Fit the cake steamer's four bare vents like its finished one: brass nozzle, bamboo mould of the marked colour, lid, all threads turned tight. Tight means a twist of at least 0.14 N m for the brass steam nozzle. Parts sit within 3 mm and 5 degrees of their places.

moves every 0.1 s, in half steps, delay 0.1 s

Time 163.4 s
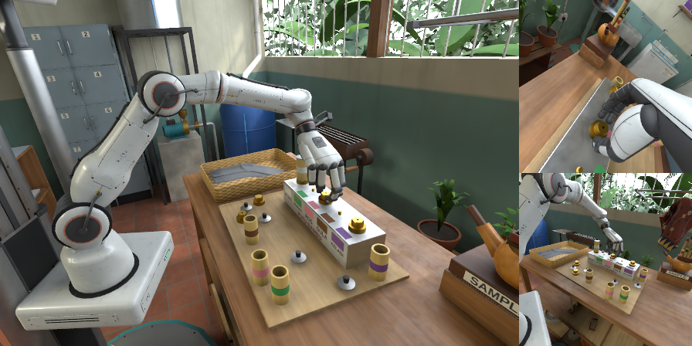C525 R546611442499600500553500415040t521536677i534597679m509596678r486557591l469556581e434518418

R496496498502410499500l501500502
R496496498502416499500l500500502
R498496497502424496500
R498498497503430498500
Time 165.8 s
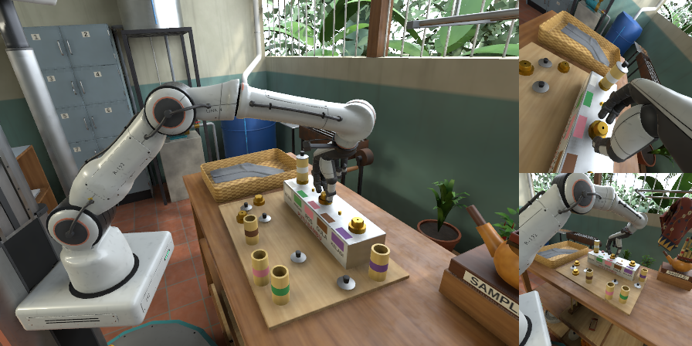C525 R546610442501600500483501598039t521536677i534596678m509596678r486557594l470556585e454531400

R497502499500448504500
R497500499499462503500
R497500499499476503500
R496500498499488503500
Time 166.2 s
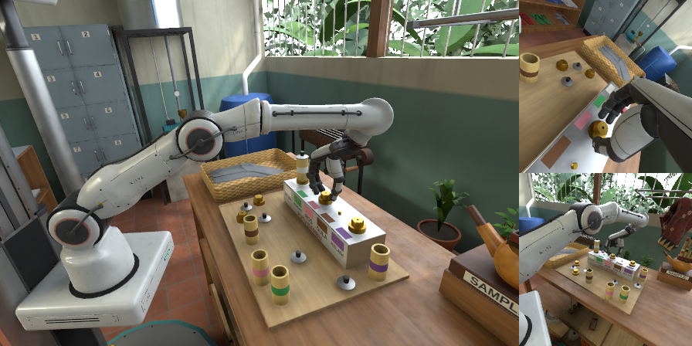C525 R546610442501600501446500584039t521536677i534596678m509596678r486557594l470556585e465547403

hold
hold
hold
R496498500t500504500i500497500m500495500
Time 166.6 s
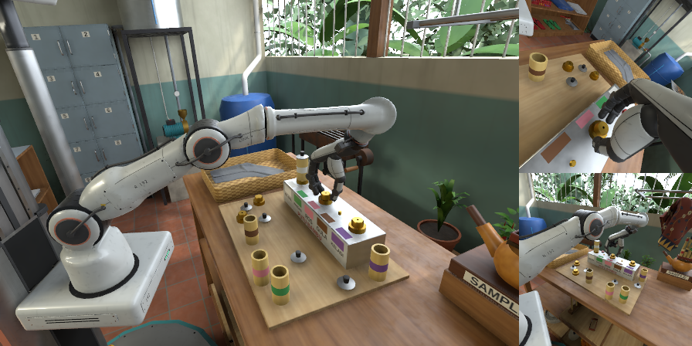C525 R546611441500600500442500581039t521536677i534596678m509596678r486557594l470556585e467551404

Rt500505500i500496500m500494500
R497498499500502500500
Rt500504500i500496500m500494499
R499498498500502500500t500504500i500496500m500494500
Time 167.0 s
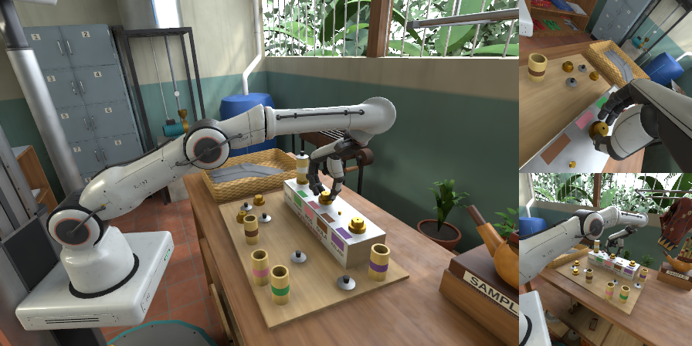C525 R546611442500600500442500582030t521540677i534593678m509591678r486557594l470556585e467551404

Rt500499500i500496500m500495500
Ri500496500m500501500
R496500498500502500500i500496500m500501499
Ri500496500
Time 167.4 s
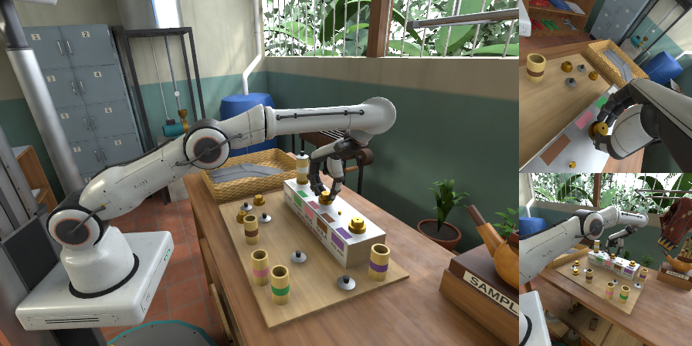C525 R546611442500600500443500582027t521540677i534588678m509588679r486557594l470556585e467551404

R498498497500504500500t500504500i499500500m500498500
R499498498500512500500t500508498i499499499m500495499r500500497l501500498
R499498498500524500500r500500496l501501496
R499498498500540500500t500508498i499497499r500500496
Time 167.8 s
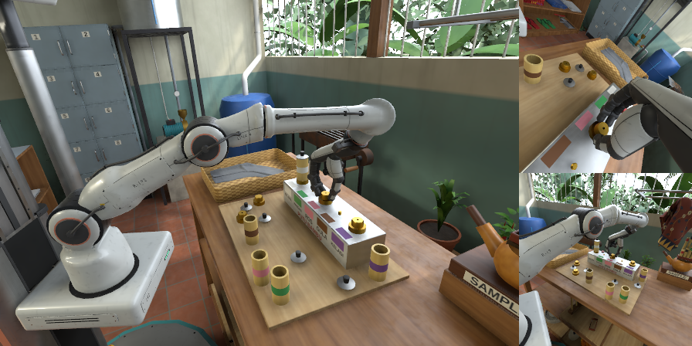C525 R546611442499600500447500585025t522541677i534587678m509588678r486557593l470556584e465549403

R498498497501554497500t501509498i499496499m499495498r500500496l501501496
R498496497501566497500t501511498r500500496l501501497
R498496497501572497500t501512498i499495499m499494498r500500496l501501497
R499496498501580497500t500513497i499494499m500493498r500501496l500501497
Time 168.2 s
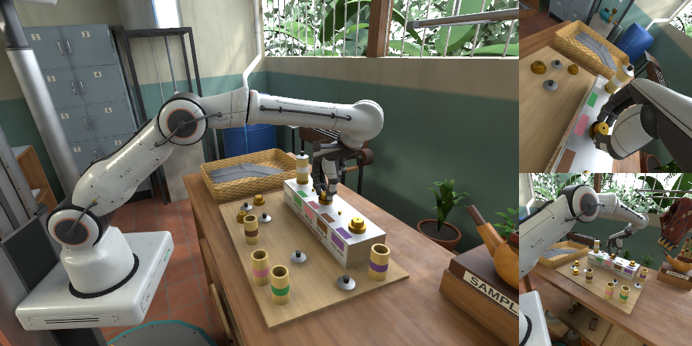C525 R546611442498600500489500599023t522542676i533587678m509587678r486557587l470557578e452528399

R499496498501586497500i499493498m500493497r500501496l500500497
R499496498501584497500t500515496i499492498m500491497r499501496l500501497
R496498498500578496500r499501496l500501497
R496496498500570496500
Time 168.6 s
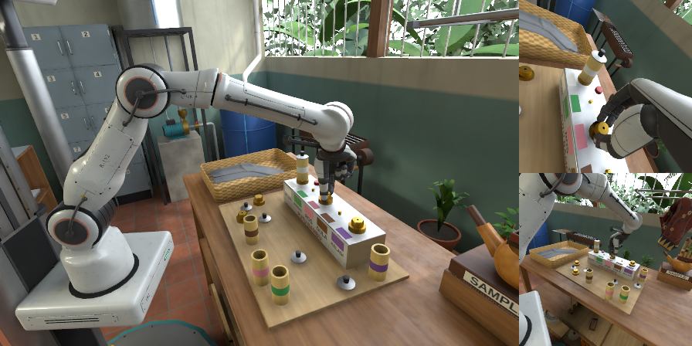C525 R546611442497600500543501590023t522543677i533586678m509587678r486558583l470558575e439517398

R496496498499560498500
R496498498499556498500r500502499l500501499
R496498498498548497500
R496498498497544499500
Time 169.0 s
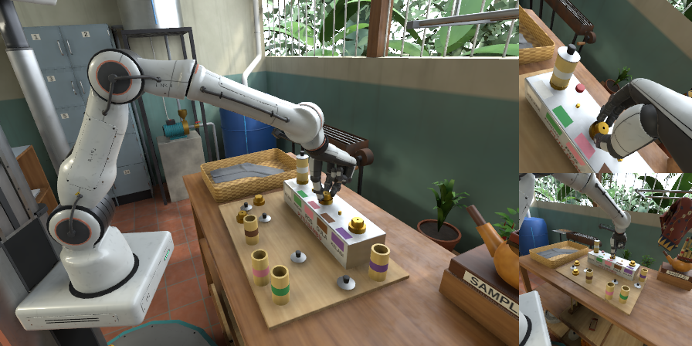C525 R546611442498600502580500560022t521543677i533586678m509587678r486559580l469559573e428510400

R499498498497542499500
R497498499497538499500
R496498498499538498500
R496498498500538500500
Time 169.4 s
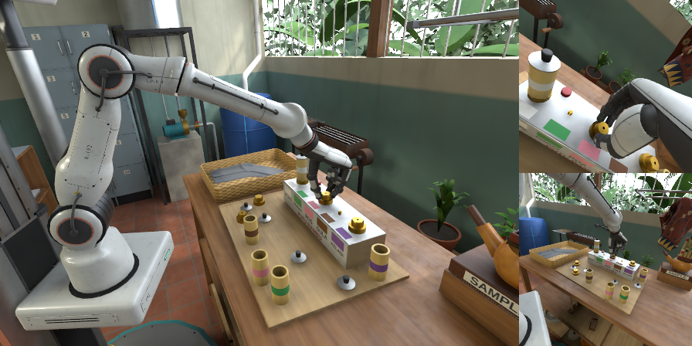C525 R546611442499600501595500532022t521543677i533586678m509587678r486560580l469560573e423508402

R497498499498540501500
R497498499498542501500
R497498499497546499500
R496498498498552501500
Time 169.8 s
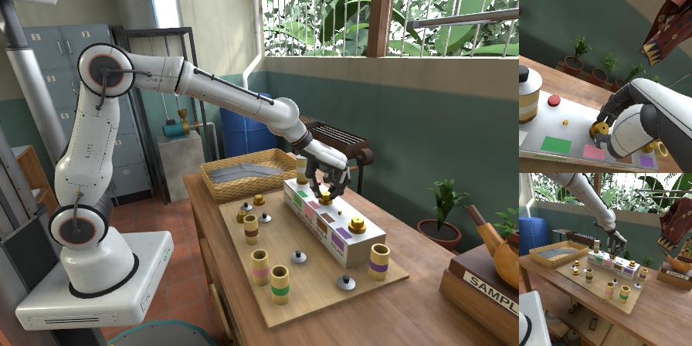C525 R546611442500600502600500501022t521543677i533586678m509587678r486560580l469560573e422508404

R497498499498558501500
R497498499498572501500
R497496499498586501500
R497496499497592502500
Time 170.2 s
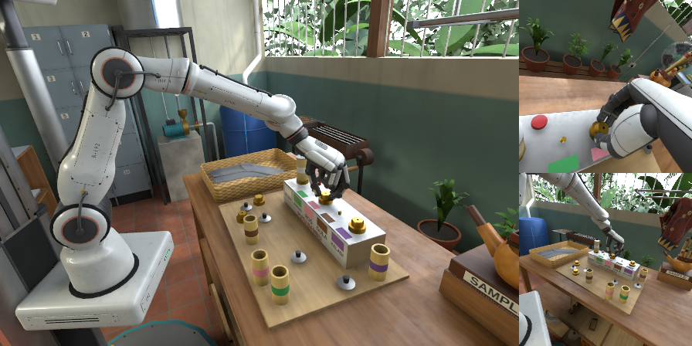C525 R546611442501600502590500457022t521543677i533586678m509587678r486560580l469560573e425510410

R496496500497586502500
R496498500499584503500
R496498500499582503500
R497496499499578503500
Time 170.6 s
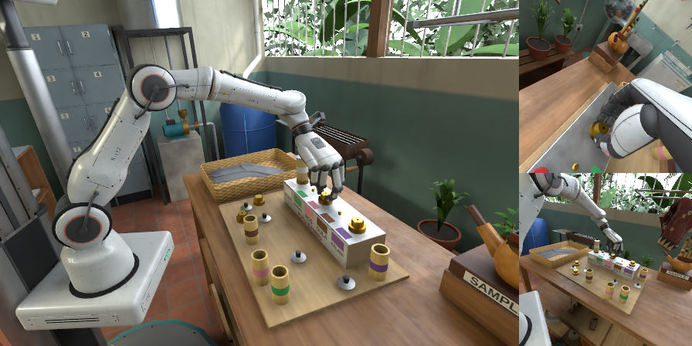C525 R546611442502600501544500410022t521543677i533586678m509587678r486560580l469560573e437521420

R496496500499570503500
R496498500501556502500
R496498500502540503500
R496498500502522503500
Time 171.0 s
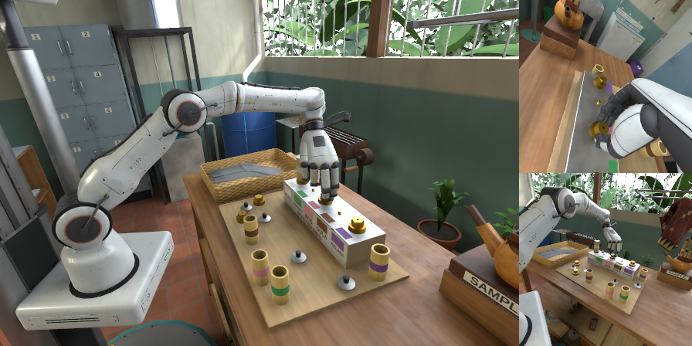C525 R546611442502600499493499400022t521543677i533586678m509587678r486560580l469560573e450537427

hold
hold
Rt500512497i499494498m499492497r500501499
R496496500500500500500t500505499i500497499m500497499
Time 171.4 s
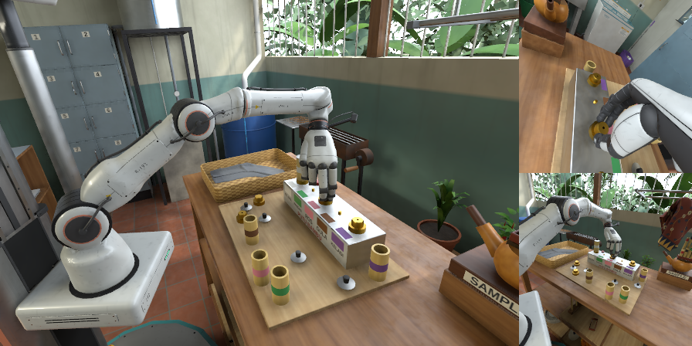C525 R546611442501600499483500401022t521543677i533586678m509587678r486560580l469560573e454542428

Rt500499500i500501500m500501500r500499500
Rt500499500r500499500
R496498500503488501500t500498500i499502500m500502500
R497498499501474502500t500498500i500502500m500502500
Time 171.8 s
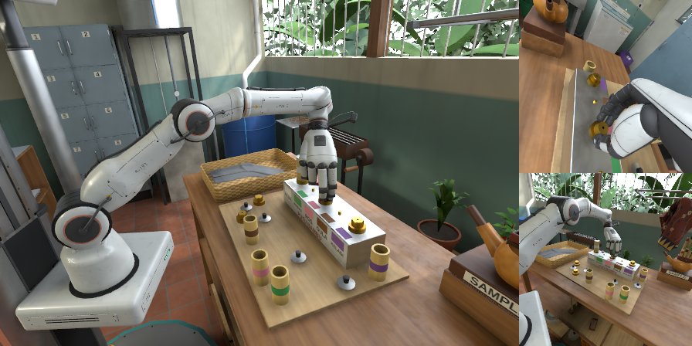C525 R546611442501600499484499401026t521541677i534588678m509589679r486560580l469560572e454542428

R497498499500458500500t500496500i500505500m500505500r500500501l500500501
R497498499500442500500t500494500i500509500m500507500r500500505l500500504
R496496498502430499500t500497500i500507500m500507500r500499505l501497507
R496496498501422497500i500503500r500498510l501496508
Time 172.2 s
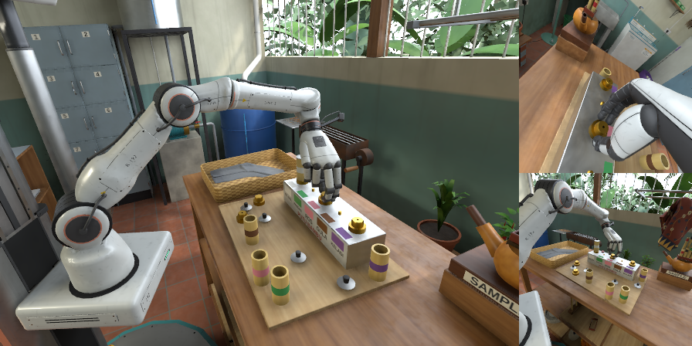C525 R546611442500600500519500402038t521536677i534596678m509595679r486560583l468560575e446531425

R496496498501418497500l501497506
R497496499502414499500m500500499r500499507l500500502
R496496498502412499500l501500503
R496496498501412497500m500499500
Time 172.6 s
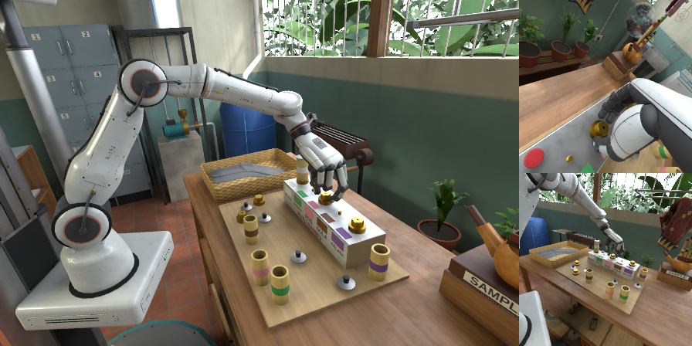C525 R546611442499600500574501432039t521536677i534597678m509597678r486557592l469556582e432516417

R496496498502418496500
R496498498503428498500
R498496497503438498500
R498496497502446499500
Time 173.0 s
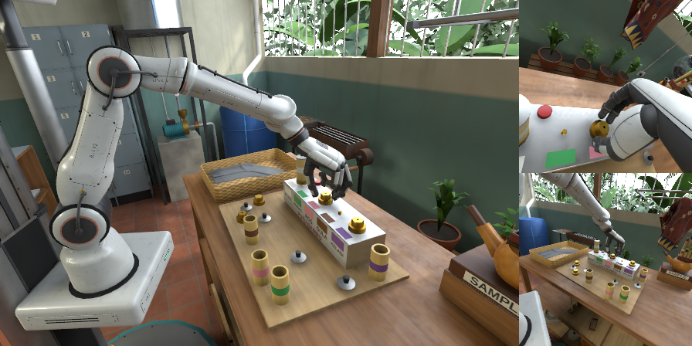C525 R545611442499600500599501484039t521536677i534597678m509597678r486557593l470556584e423509407

R499496494502454499500
R498498497503458498500r500500501
R498496497503460498500
R500496496502462499500
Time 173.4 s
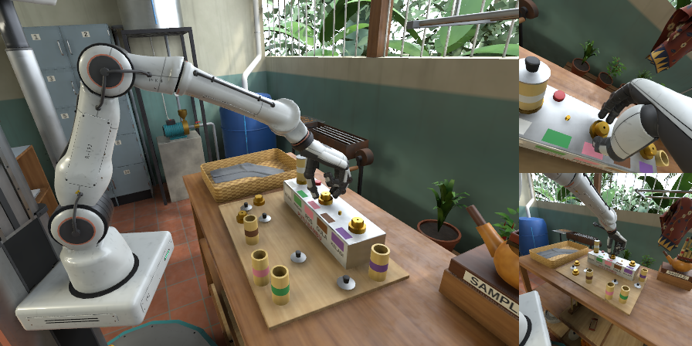C525 R545611442499600500598501520039t521536677i534597678m509596678r486557594l470556584e422508403

R500498496502462499500
R499498498503460501500
R499496498503458501500
R499498498502456499500
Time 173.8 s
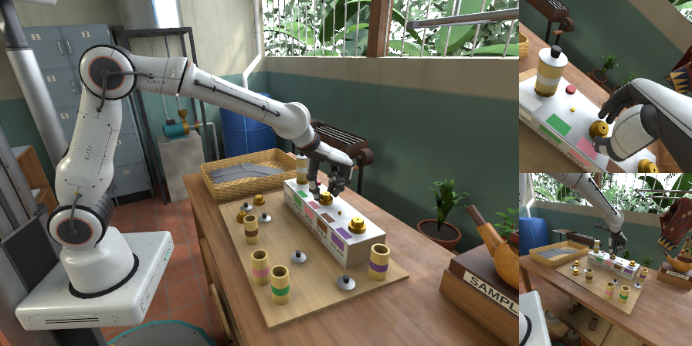C525 R545611442499600500588501547039t521536677i534597678m509596678r486557594l470556584e424509401

R498498497502450499500
R498498497503444501500
R500498496503438501500
R499498498501428502500
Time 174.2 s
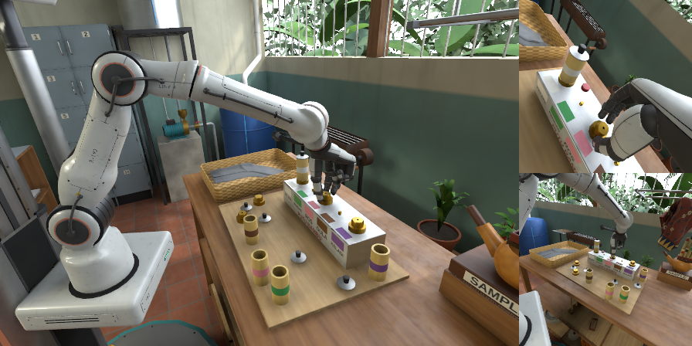C525 R545611442500600500562500578039t521536677i534597678m509596678r486557594l470556584e431512399

R499498498501422502500
R498500497501420502500
R498500497502420503500
R499500498502424503500
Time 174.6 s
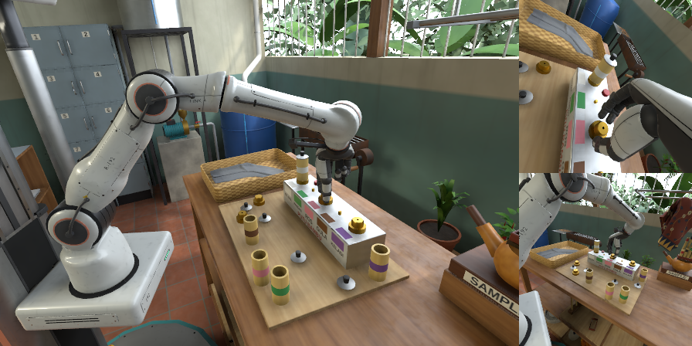C525 R545611442501600499509501600039t521536677i534597678m509596678r486557594l470556584e445522399

R499500498502430503500
R497500499499440503500
R497500499499446503500
R497500499499456503500
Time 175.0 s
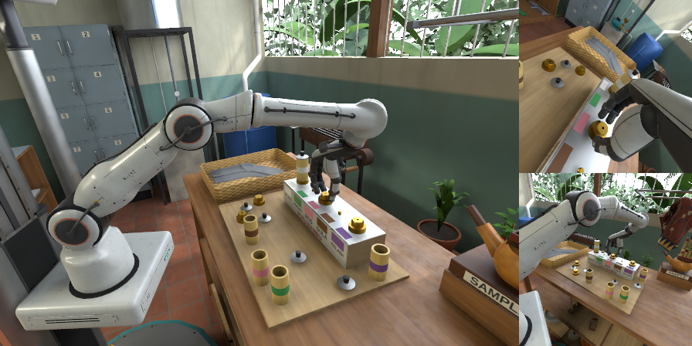C525 R546610442501600500459500591039t521536677i534597678m509596678r486557594l470556584e459538401

R496502498499470503500
R496500498499484503500
R497500499499494503500
hold
